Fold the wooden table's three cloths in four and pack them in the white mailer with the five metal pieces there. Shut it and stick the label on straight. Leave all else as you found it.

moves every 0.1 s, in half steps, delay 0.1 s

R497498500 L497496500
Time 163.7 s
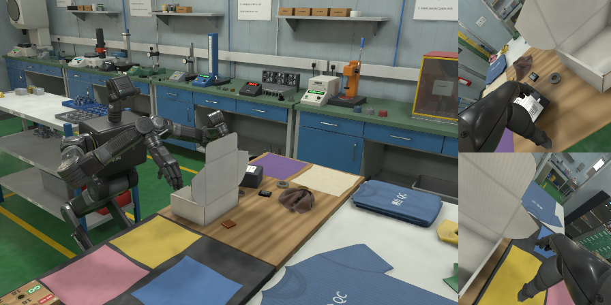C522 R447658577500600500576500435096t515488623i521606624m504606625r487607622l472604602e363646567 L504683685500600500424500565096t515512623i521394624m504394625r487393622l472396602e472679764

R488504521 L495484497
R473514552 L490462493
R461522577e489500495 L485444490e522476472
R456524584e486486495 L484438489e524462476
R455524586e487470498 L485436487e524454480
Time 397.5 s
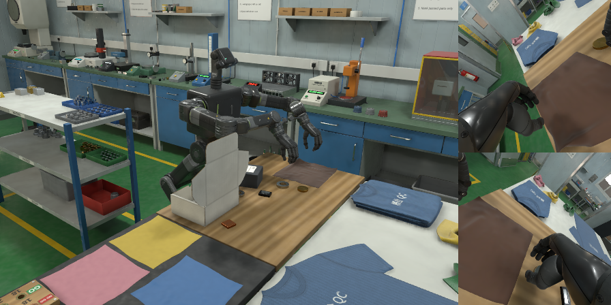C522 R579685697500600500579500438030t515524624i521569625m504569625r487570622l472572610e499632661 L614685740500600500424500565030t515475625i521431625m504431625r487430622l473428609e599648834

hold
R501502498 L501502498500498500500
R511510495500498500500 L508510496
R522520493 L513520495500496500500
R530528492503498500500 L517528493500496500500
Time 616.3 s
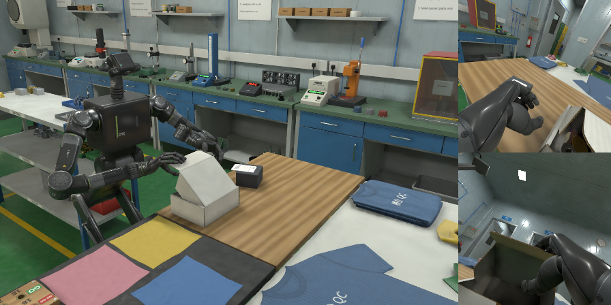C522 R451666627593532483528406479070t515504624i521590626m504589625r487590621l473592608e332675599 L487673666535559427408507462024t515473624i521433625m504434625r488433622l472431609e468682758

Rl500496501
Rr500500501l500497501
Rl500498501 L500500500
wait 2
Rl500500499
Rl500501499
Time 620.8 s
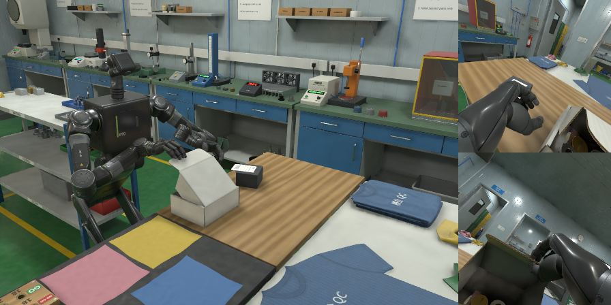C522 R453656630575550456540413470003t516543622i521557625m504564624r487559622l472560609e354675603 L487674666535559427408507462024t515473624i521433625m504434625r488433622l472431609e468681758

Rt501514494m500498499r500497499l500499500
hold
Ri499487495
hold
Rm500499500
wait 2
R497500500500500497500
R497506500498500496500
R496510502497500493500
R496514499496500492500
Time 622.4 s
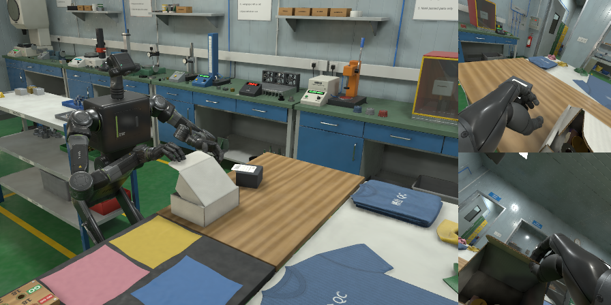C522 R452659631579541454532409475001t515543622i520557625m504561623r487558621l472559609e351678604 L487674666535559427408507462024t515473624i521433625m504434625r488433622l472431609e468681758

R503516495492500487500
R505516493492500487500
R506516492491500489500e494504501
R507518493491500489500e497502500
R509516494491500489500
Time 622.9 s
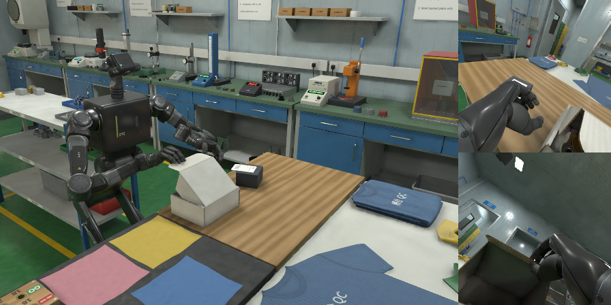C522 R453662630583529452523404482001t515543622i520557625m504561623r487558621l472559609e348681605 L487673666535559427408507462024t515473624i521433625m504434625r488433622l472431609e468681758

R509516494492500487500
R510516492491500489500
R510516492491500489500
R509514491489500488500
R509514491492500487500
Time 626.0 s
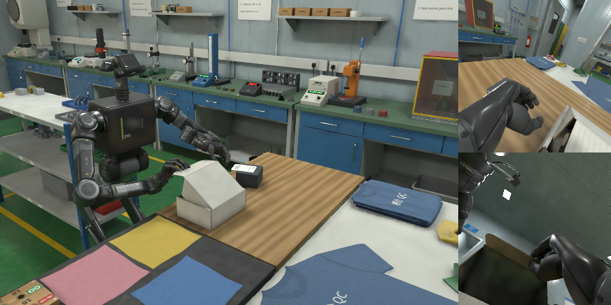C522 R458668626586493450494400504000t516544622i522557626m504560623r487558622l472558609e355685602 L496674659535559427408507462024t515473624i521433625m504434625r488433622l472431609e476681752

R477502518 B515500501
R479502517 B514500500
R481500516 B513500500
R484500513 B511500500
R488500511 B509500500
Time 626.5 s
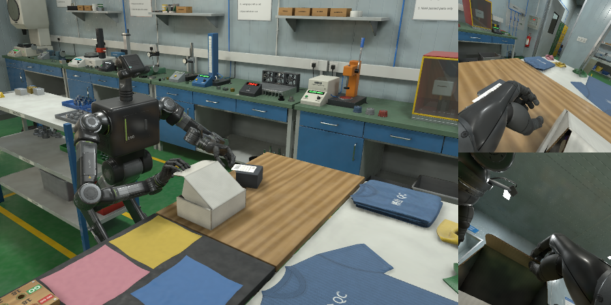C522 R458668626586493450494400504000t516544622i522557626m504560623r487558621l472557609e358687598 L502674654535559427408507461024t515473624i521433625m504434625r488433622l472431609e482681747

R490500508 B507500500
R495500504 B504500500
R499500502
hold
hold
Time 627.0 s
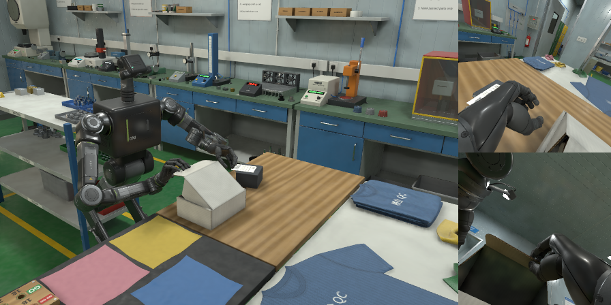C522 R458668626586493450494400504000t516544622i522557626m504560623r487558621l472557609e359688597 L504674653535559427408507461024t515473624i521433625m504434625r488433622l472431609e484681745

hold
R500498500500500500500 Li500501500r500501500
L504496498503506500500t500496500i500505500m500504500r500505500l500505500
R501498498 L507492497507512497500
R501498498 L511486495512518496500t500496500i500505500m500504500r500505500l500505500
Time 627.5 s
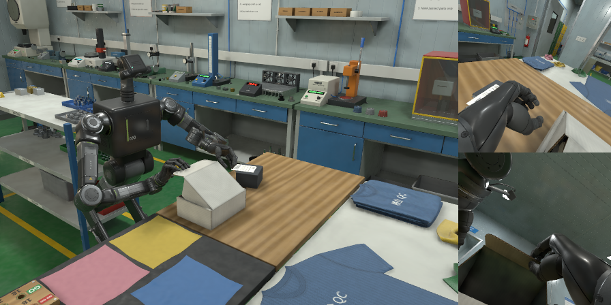C522 R458668626586492450494400504000t516544622i522556626m504560623r487558621l472557609e359688597 L504673652533560427407508464020t515471624i521436626m504435625r488436622l472433609e485681745

R502496497 L512486494515520496500t500496500i500506500m500504500r500505500l500505500
R502494497502500501500 L513484492515522496500i500505500m500504500r500505500l500505500
R504494498i498482492r501498500l501498499 L513484492515524496500t500496500i500505499m500504500r500504500l500505500
R504494498 L513484492515524496500t500496500i500502499m500504500
R504494498500500503500 L514486490515524496500t500498500m500501500
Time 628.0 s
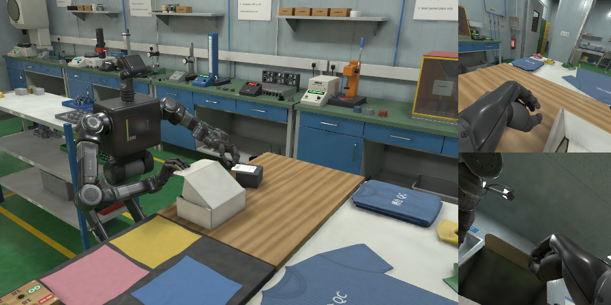C522 R458667626586493450494400504000t517544622i523556625m504560623r488558622l472557609e359688597 L506670651523568430403514482008t515465624i521444625m504441625r488443622l472441609e488675749

R504494498 L514486490515524496500t500497499i500502500
R504494498t499514494l501500500 L512486489515524496500t500499500i500500501m500501500
R504494498 L512486489515524496500t500497499i500499500m500501500e516466511
R504494498 L514488490515524496500t501492498i500502499m500502500
R504494498 L514488490515524496500t500501500i500501500m500499500
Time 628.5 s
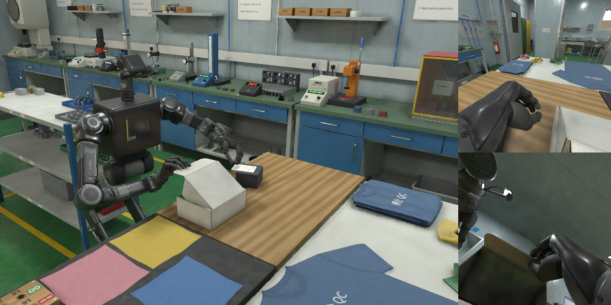C522 R458666626586494450495400504000t517543622i524556625m504560623r488557622l474557609e359688596 L509668648512575436402519503003t515462624i521444625m504443625r488443622l472442609e492668751

R504494498 L512490489515524496500t500497499i500503499m500501499
R504494498502498501500 L512488486515524496500t500494498i500505499m500502499
R504494498 L514490488516524494500t501489496i500506498m500503499
R504494498 L512490486516524494500t501491497
R504494498499500502500 L510490485515524496500t500505502i500497500m500499501
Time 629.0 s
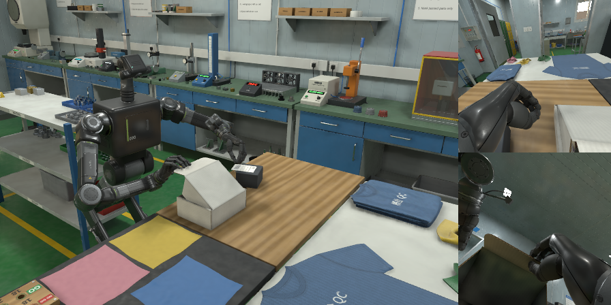C522 R459665626586495450496400503000t517543622i524556625m504560623r488557622l474557609e359687596 L512666646504583444406521525000t515456622i521447625m504446624r488443622l472442609e495662752

R504494498 L509490484515524496500i500497501
R504494498 L508490481515524496500
R504494498 L507490480515524496500t500503501
R504494498 L506492477515524496500
R504494498502500501500 L504490476515524496500
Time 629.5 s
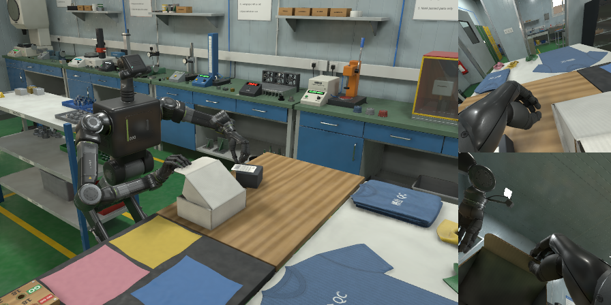C522 R459664625586495450496400503000t517543622i524556625m504560623r488557622l474557609e360687596 L514664642496589455414520546002t515462624i521444626m504444625r488443622l472442609e497657749

R504494498t500514494i495482492r500498499l500501500 L504492476516524494500
R504494498 L503492475516524494500
R502494497 L501494474515524496500
R501492496t504514494i503485494l499500500 L499492473515524496500
R501492496 L499492470515524496500
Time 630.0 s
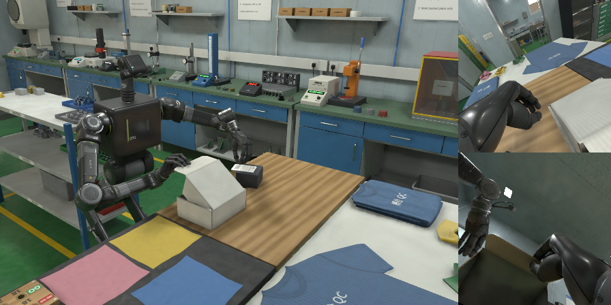C522 R460663625587496450497400502000t514544622i516556625m504560623r488557622l474558609e360687595 L514663637492595469425515565003t515462624i521444626m504444625r488443622l472442609e499653741

R501492496 L499494470515524496500
R502494497502500501500i501483493l500499500 L499496470515524496500
R504494498 L499496470516524494500
R504492498 L497498466516522494500
R504492498 L493500461515522496500
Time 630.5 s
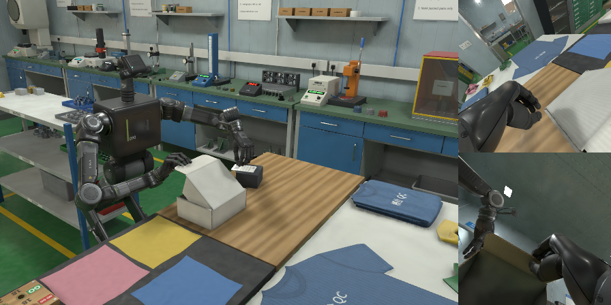C522 R460661624586497450497400502000t516544622i521556626m504560623r488557622l473558609e360686595 L514662630491598483441508580003t515462624i521444626m504444625r488443622l472442609e500649731

R504492498t502513495i498482492 L491504457515524496500
R504492498500498503500 L489504453515524496500
R504492498 L484506450515524493500e489476439
R503490495502500501500i503484493 L479508446513524495500e486476436
R503490495 L477510445513524495500
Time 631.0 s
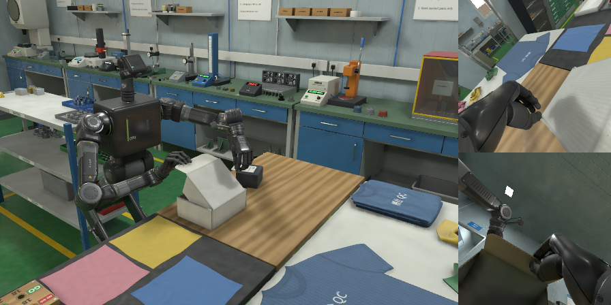C522 R461660624587498451499400502000t514544622i516556625m504560623r488557622l473558609e360685594 L512664620493600498458499591003t515462624i521444626m504444625r488443622l472442609e498644717

R503492495 L476514447513520495500
R504492498502500501500i498482492 L472516449512518496500
R504492501 L468522448509514497500
R504492501500500503500 L467530450507510497500
R501494498i502483493 L469532457504506498500
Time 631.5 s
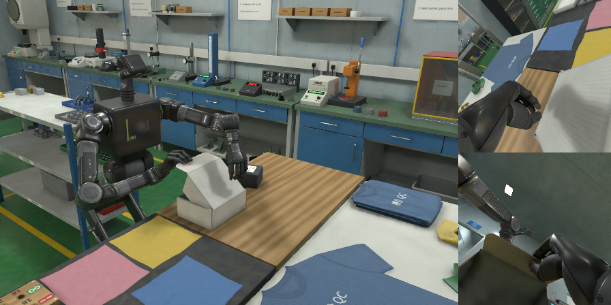C522 R462658624587499450499400501000t515544622i517556625m504560623r488557622l473559609e361685594 L505668607496600509472491596003t515462624i521444626m504444625r488443622l472442609e492640702

R500494497502500501500 L474526467501504498500
L483514483
hold
Rt501513494i498482492r500499500 L499498502500500500500
hold
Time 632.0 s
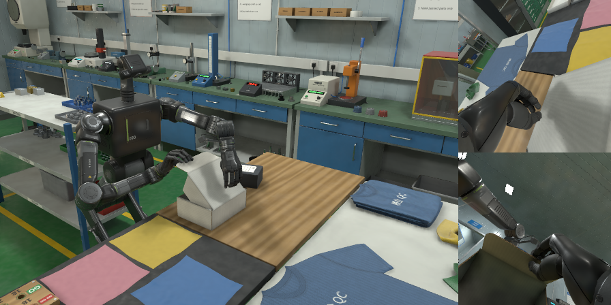C522 R462658623587500450500400500000t517544622i522556626m504560623r488557622l473559609e361685594 L501673602497599510474490596003t515462624i521444626m504444625r488443622l472442609e488641696

hold
Rr500498499l501498499
hold
hold
Rt500513495l501500500 L500496503
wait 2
L498498503
L497500505
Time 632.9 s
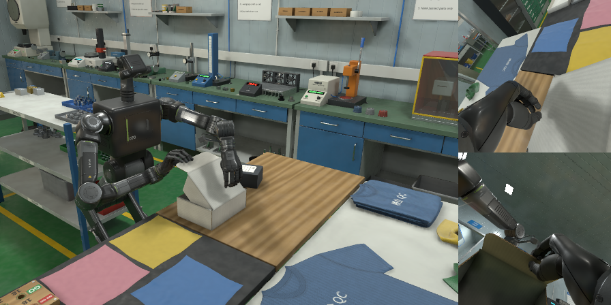C522 R462658623587500450500400500000t516544622i522556626m504560623r488557622l474559609e361685594 L501673602497599510474489596003t515462624i521444626m504444625r488443622l472442609e488641695

L495504507
L494506508
L493506507
L494504505
Rl499500500 L495504507
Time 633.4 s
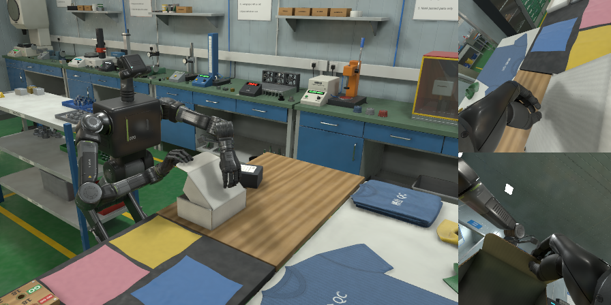C522 R462658623587500450500400500000t516544622i522556626m504560623r488557622l474559609e361685594 L500674603497599510474489596003t515462624i521444626m504444625r488443622l472442609e489642697

L495504507
L494506508
L494504505
L494502505
R499498502 L499498502
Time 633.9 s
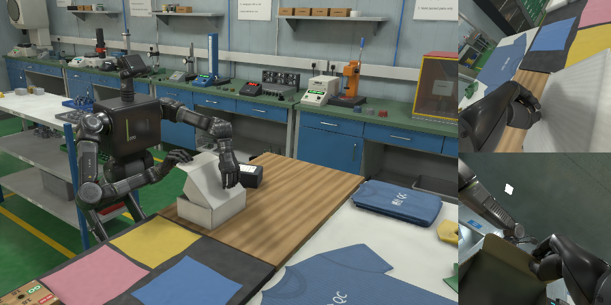C522 R462658623587500450500400500000t516544622i522556626m504560623r488557622l473559609e361685594 L499676604497599510474489596002t514461624i521444626m504444625r488443622l472442609e490644698

hold
Rl501499500 Lt501502501
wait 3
Lt501502500
R500502503
R500506503500500503500
R503510502502500504500
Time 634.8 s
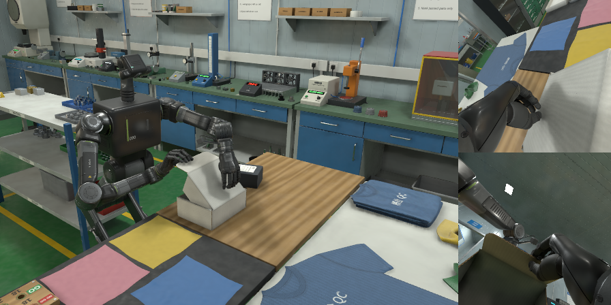C522 R462658623587500450500400500000t516544622i522556626m504560623r488557622l474559609e361685594 L499676604497599510474489596003t515462624i521444626m504444625r488443622l472442609e489644698

R503512502
R504514501500500503500l499499500
R504514501500500503500
R506514499 Lt501502501
R507514500
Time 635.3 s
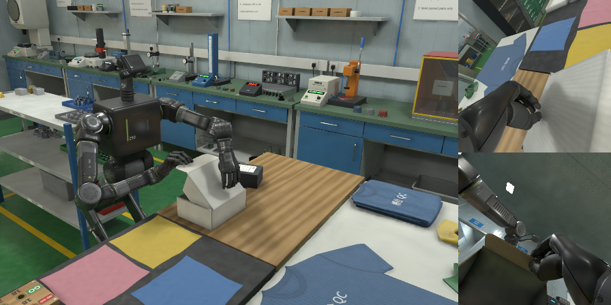C522 R461660623587502450502400499000t516544622i522556626m504560623r488557622l473558609e360686595 L499675604497599510474489596003t515462624i521444626m504444625r488443622l472442609e489644698

R508516499
R508516499498500499500
R509516497
R509516497498500499500t502514494r500499500l500499500
R511516495498500499500
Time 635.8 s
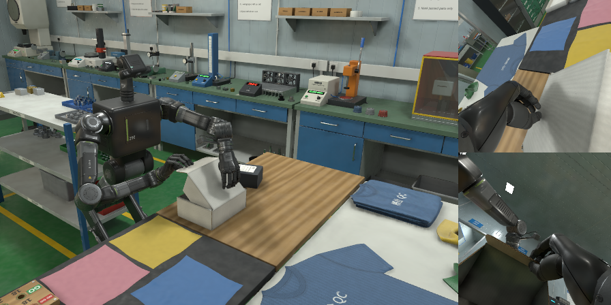C522 R462663623587501450500400499000t516543623i522556626m504560623r488557622l473558609e360686596 L499675604497599510474489596003t515462624i521444626m504444625r488443622l472442609e489644698

R511514495497500498500
R511514495495500497500
R511514495495500497500
R511514495495500497500t502516493l500499500
R512512496496500495500 Lt502504501
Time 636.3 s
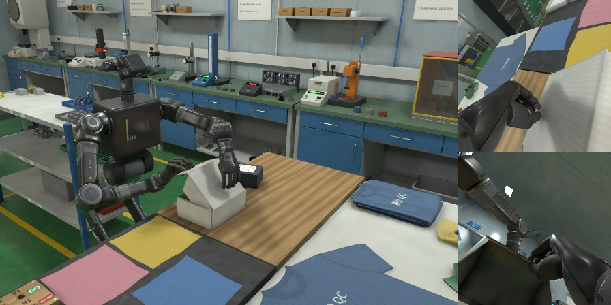C522 R463666622587497450497400502001t516542623i522556625m504560623r488557622l473557609e361687596 L499675604497599510474489596002t514461624i521444626m504444625r488443622l472442609e489644698

R512512496496500495500
R512512496496500495500
R511512495497500498500
R511510495497500498500
R511508495 Lt503505501
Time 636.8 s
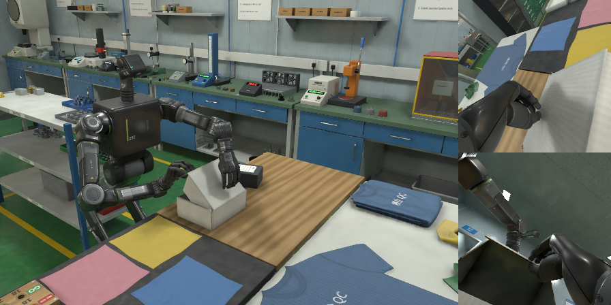C522 R464668621586490450492401506002t516541623i522556625m504560623r488558622l473556609e362688597 L499675604498599510474489596002t514461624i521444626m504444625r488443622l472442609e489644698

Rt502519492i498483493r501499500
hold
Lt503506502
hold
hold
R507508497501502506500t502510496i500490496r500499500
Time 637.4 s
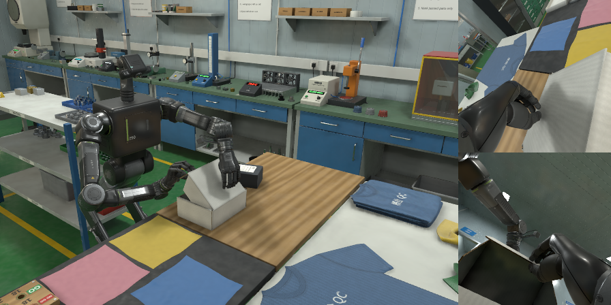C522 R465669621586488451490401507002t515541623i520556625m504560623r488559622l473556609e363688597 L499675604498599510474490596002t515461624i521444626m504444625r488443622l472442609e489644698

R505512496503502507500t500501500i500499500r500499500 L499502502
R505516496504502508500t500499500i500501500m500501500r500501500l500501500 Lt503507502
R505514496504502508500t500499500i500501500m500502500r500502500l500502500 L499502502
R503512495503504507500t500500499i500502500m500502500r500502500l500503500 L499502502
R502510497504504505500t500500499i500502500m500502500r500502499l500504500 Lt503506501
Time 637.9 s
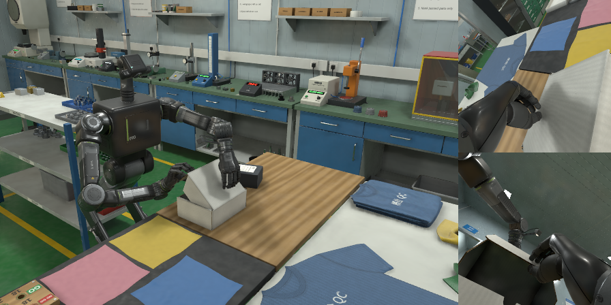C522 R465672621586491450493400505009t514536624i520559626m504562623r488561623l473557609e362688598 L499675604497599510474490596003t515462625i521444626m504444625r488443622l472442609e489644698

R501510498504502505500t501492500i500509500m500509501r500506499l500510500
R501508498504502505500t501487500i500512499m500513501r500507499 Lt502505501
R500504497504502505500i500512498m500514501r500508499l500508500e501498498 L496502502
R498502499t500494500i501508499m500505501r499506499l499506500e504498498
R500502500502502504500i501502500m500498501 Lt502503501
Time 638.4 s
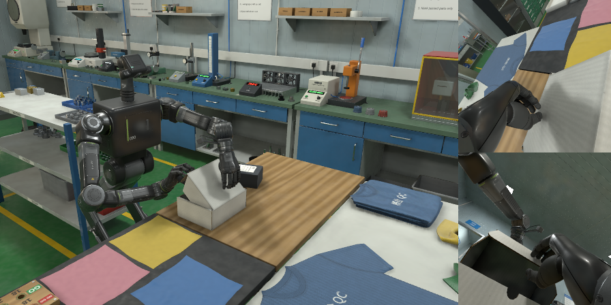C522 R465674620585496448497400503032t515525624i520571625m504575624r488570622l473568609e362689599 L499675603497599510474490596005t516464625i521444626m504444625r488443622l472442609e489644698

R501502498504502505500i501497501m500494501r499500500 L499502502t501503501
R501500498504502505500i500495501m500493500
R501500498504500505500i500495501m500493500r500498501 Lt501502500
R501500498504500505500m500493499r500498501 Lt501501500
R501500498504500505500i500498500r500498500
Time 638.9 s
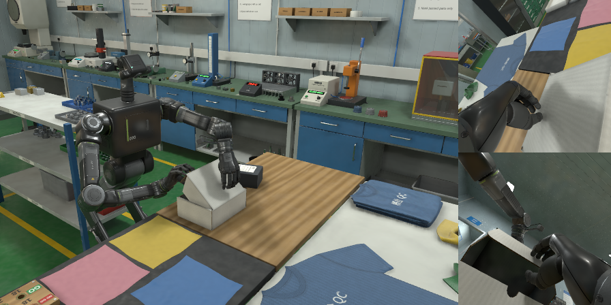C522 R465675621585500447500400501032t515524624i521570626m504573626r487572621l472572609e362689598 L499676603497599510475489596006t516465625i521444626m504444625r488443622l472442609e489644697

R501500498504500505500m500495499 Lt501500500
R501500498504500505500m500495499 Lt500499500
R501500498504500505500i500501499
R501502498504500505500 Lt500498500
R501502498504500505500i500501500
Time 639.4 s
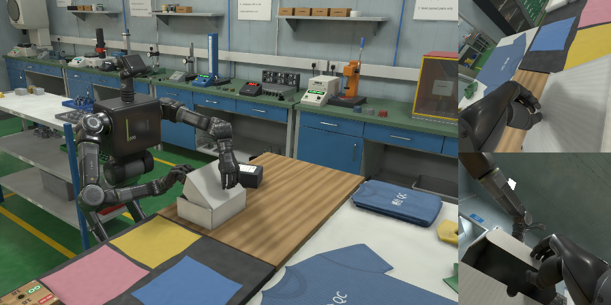C522 R465675621585504447503400498030t515524624i521568625m504570625r487570621l472572609e361689598 L499676604497599510474489596005t516464625i521444626m504444625r488443622l472442609e489644697

R501502498504500505500 Lt499499500
R500500500504500505500
R500500500504500505500
R501500498504500505500
R501500498504500505500
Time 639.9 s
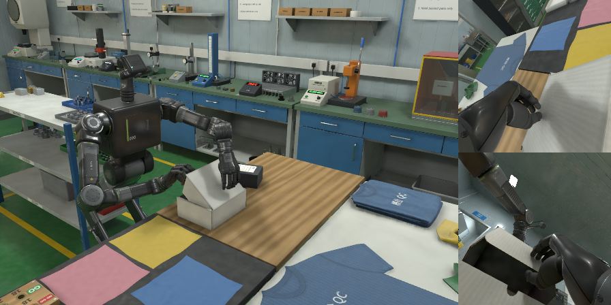C522 R465675621585508447507400496031t515524624i521569625m504570625r487570621l472572609e361689598 L499676603497599510474489596004t515463625i521444626m504444625r488443622l472442609e489644697

R501500498504500505500
R498500499504500505500
R498500499504500505500
R501500498504500505500m500497500
R501500498504500505500 L499498502
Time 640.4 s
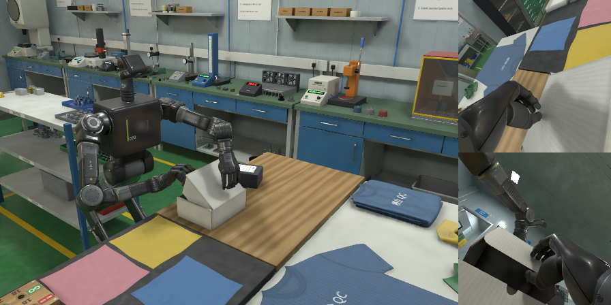C522 R465675621584513448510401493030t515524624i521569625m504570625r487570621l472572609e360689598 L499676603497599510474489596004t515463625i521444626m504444625r488443622l472442609e489644697

R501500498504500505500m500498500
hold
R501500498504502505500
R500500500504502505500
R500500500504500505500
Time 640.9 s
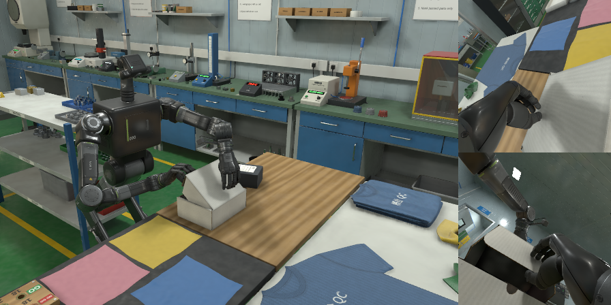C522 R465676621584517448514401491031t515524624i521569625m504570625r487570621l472572609e360689598 L499676604497599510474489596004t515463625i521444626m504444625r488443622l472442609e489644698

R500500500504500505500
R501498498504500505500
R501498498504500505500
R501500498504500505500m499498499
hold
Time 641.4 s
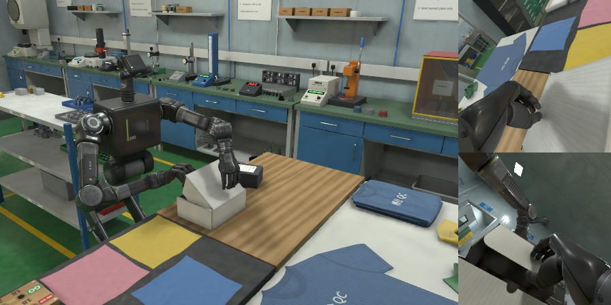C522 R465676621583521448517402488031t515524624i521569625m504570625r487570621l472572609e359689598 L499676604497599510474489596004t515463625i521444626m504444625r488443622l472442609e489644698

R501500498504500505500
Rm500498500
R498498499504500505500t500505499i500498499m501499500
R498500499504500505500t501510498i500495499m501498500
R500500500504500505500t501515497i500492499m500497500r500497500l500497500
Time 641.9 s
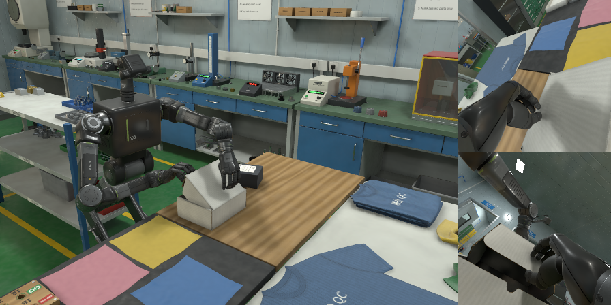C522 R465676621582525449521403486030t515524624i521569625m504570625r487570621l472572609e359689598 L499676604497599510474489596004t515463625i521444626m504444625r488443622l472442609e489644698

R501498498505500503500t501510498i500495499m500497500r500495500l500495500
R501498498505500503500t500502500i500499500r500494500l500494500
R501498498504500505500t500498501i500503501r500502500l500503500
R500498500i500503501
R500498500502500504500t500497500i500503500
